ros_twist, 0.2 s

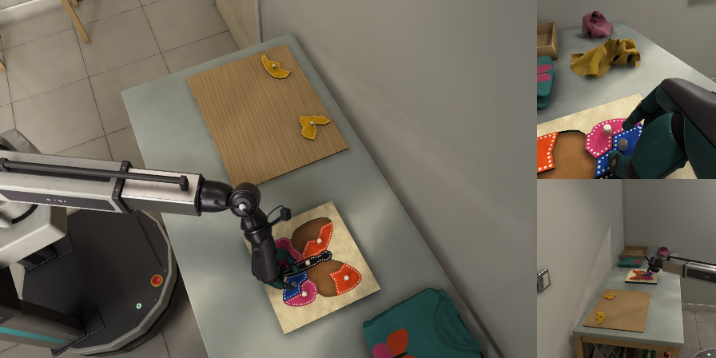R 564 -554 54, 46 -46 -76, -73 -68 -2, 12, tips 15 26 121, 15 72 123, 7 35 84, -8 30 74, -18 31 66. Camera 423 -742 1037, 21 41 -89, 86 -52 -3

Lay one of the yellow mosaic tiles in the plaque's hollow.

twist: {linear: {x: 0.096, y: 0.118, z: 0.040}, angular: {x: 0.01, y: -0.01, z: 0.30}}
gripper: {position: 0.015}
thumb: {thumb_x: 0.000, thumb_y: 0.000, thumb_z: 0.000}
index: {index_x: 0.000, index_y: 0.000, index_z: 0.000}
middle: {middle_x: 0.000, middle_y: 0.004, middle_z: 0.021}
ring: {ring_x: 0.001, ring_y: 0.003, ring_z: 0.010}
little: {little_x: 0.003, little_y: 0.000, little_z: -0.001}
